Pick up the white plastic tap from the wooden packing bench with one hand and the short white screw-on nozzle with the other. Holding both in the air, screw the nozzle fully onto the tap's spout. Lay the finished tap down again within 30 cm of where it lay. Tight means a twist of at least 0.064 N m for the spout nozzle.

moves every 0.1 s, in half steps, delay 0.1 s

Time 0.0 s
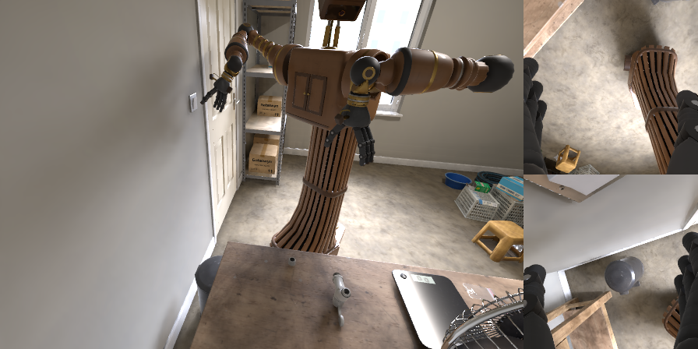C529 R437575563448584484534538586126t500425645i523574647m500574647r477574647e476491650 L571574425500600500439500579126t500576645i523426647m500426647r477426647e657513426

hold
Li500498499r500498499
Li500490495r500490495
Li500486493r500486493
Li500480489r500480489
Li500485491r500485491
Li500487491r500487491
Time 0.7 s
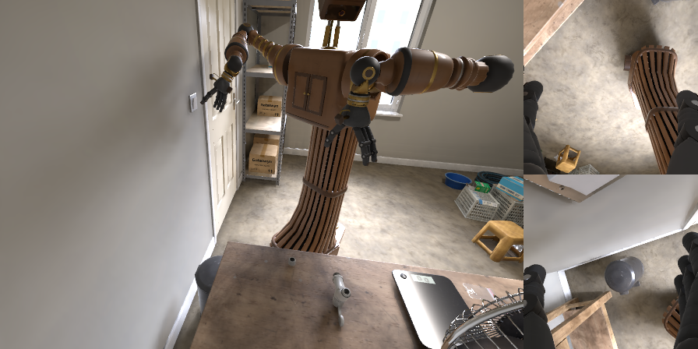C529 R437575563448584484535538586126t500425645i523574647m500574647r477574647e476491650 L571574425500600500439500579126t500576645i523409638m500426647r477409638e657513426

Li500491492r500491492
hold
Lt500499500i500496497m500501500r500496497
L495510482496496504500t500491500m500509500
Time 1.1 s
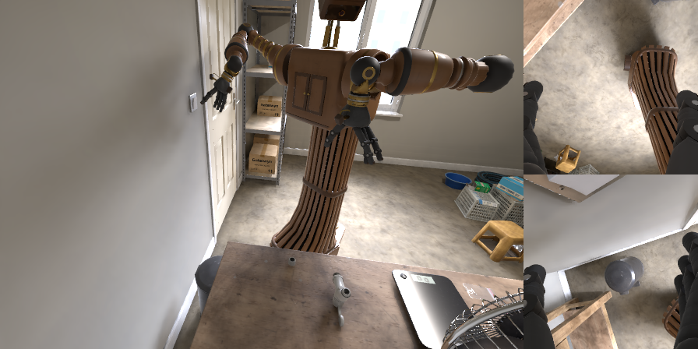C529 R437575563448584484535538586126t500425645i523574647m500574647r477574647e476491650 L571574425500600500439500579126t500576645i523399630m500426647r477399630e657513426

L485526453491490507500t500488500m500512500e496522496
L479544426487486511500t500489500m500511500e496522494
L480554408483482513500t500491499m500511499e498522494
Re500498500 L481558400481478515500t500492500m500511500e500556496
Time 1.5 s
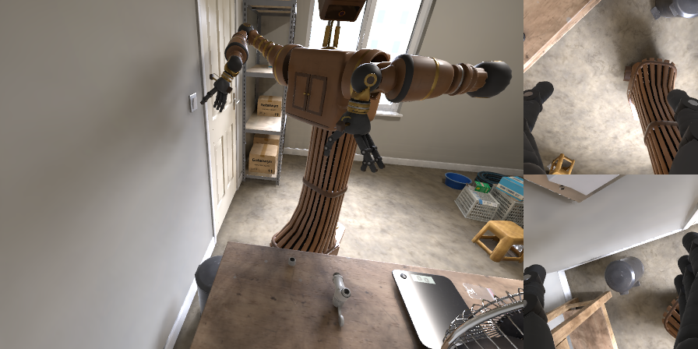C529 R437575563448584484534538586126t500425645i523574647m500574647r477574647e476491650 L568580413494600493433501574108t500564645i523397629m500439647r477397629e656520425

Re500498498 L487556395479476517500t500493500m500511500e502590500
L489556395477476518500t500494500m500512500e504580504
L489554391475476520500t500493500m500512500
L491554391474476522500t500493499m500512500
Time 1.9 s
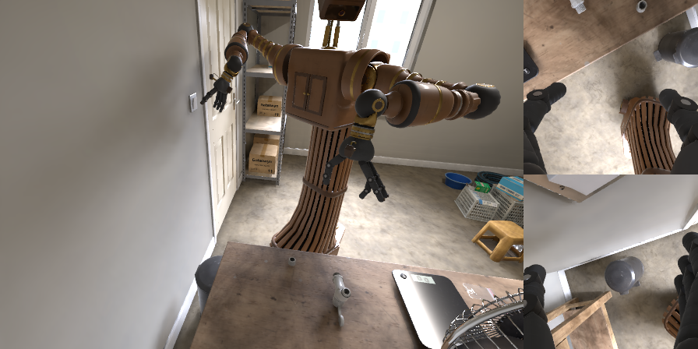C529 R437575563448584484534538586126t500425645i523574647m500574647r477574647e476490650 L565593390485596476421502561087t500557646i523397629m500452647r477397629e657538425

L491554393472476526500t500492499m500512500
L495558395472478526500t500491500m500512500
L499564402472480526500t500491500m500505500
L500568414474484522500t500490500m500505500
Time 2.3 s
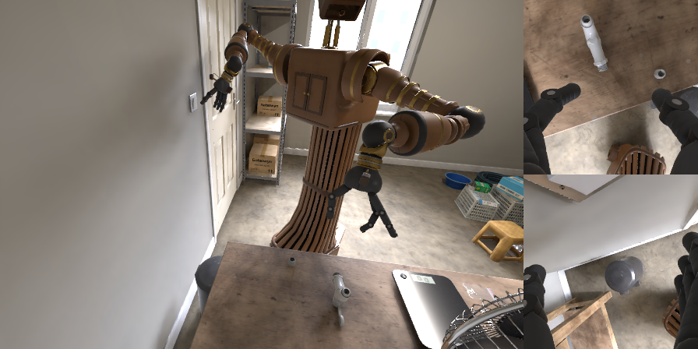C529 R437575563448584484535538586126t500425645i523574647m500574647r477574647e476490650 L563605366473586456412497547065t500548645i523397629m500466647r477397629e656556429

L499568430479488515500t500491500m500503500
L495556450487492509500t500489500
L490538469t500499500m500503500
L491520485t500490499i500502502m500517496r500502502
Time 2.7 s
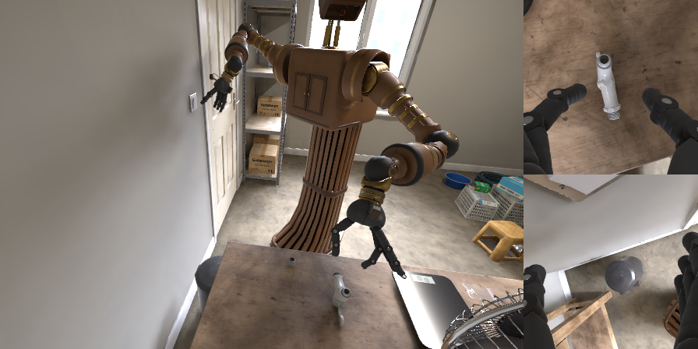C529 R437575563448584484535538586126t500425645i523574647m500574647r477574647e476490650 L562618352469577445409493541051t500538645i523397629m500469647r477397629e649573435

L494508498t500496500i500501500m500501500r500501500
L500500502498500500500t500495500
Lt500497500i500499499r500499499
Lt500498500i500496496r500496496
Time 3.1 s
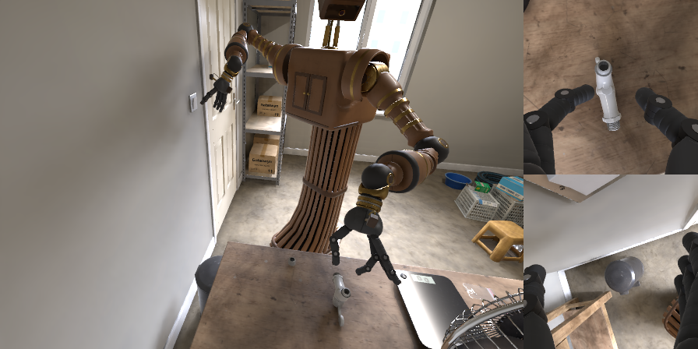C529 R437575563448584484535538586126t500425645i523574647m500574647r477574647e476490650 L561620351469577444409493541043t500533645i523401632m500473646r477401632e648575436

Li500496496m500498500r500496496
L498502498i500496496r500496496
L501516488
L501528478
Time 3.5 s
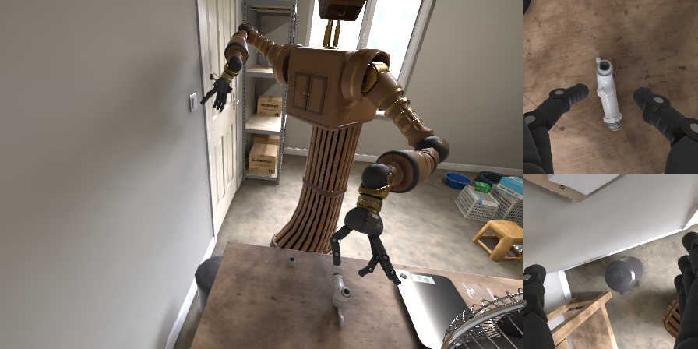C529 R437575563448584484535538586126t500425645i523574647m500574647r477574647e476490650 L561620351469577444409493541044t500532645i523401632m500470647r477401632e647577436

L500538474
L496540472
L492538473498500500500
L489532477
